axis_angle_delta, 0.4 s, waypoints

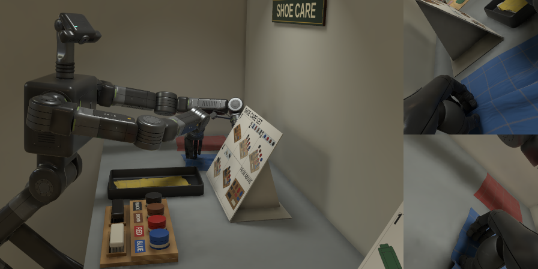R 445 233 16, 0 1 -100, -25 97 2, 36, tips 15 21 124, 21 72 125, 4 72 125, -13 73 122, -28 75 109. L 641 244 15, 1 -2 -100, -25 97 -2, 13, tips 15 -34 124, 21 -60 125, 4 -63 125, -13 -57 121, -28 -59 110. Base. Camera 634 -1601 602, -7 96 -25, 100 8 0

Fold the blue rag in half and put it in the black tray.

right position: 0.1 -0.6 0.0; gripper: 5.9; thumb: 0.0 -1.7 -0.1; index: 0.0 1.0 0.0; middle: 0.0 1.0 0.0; ring: 0.0 1.0 0.0; little: 0.0 1.0 0.0
left position: 0.0 0.0 0.0; rotation: 0.55 0.82 0.15 0.1; gripper: 1.4; thumb: 0.0 0.0 0.0; index: 0.0 0.0 0.0; middle: 0.0 0.0 -0.1; ring: 0.0 0.0 0.0; little: 0.0 0.0 0.0
base: 0.0 0.0 0.0
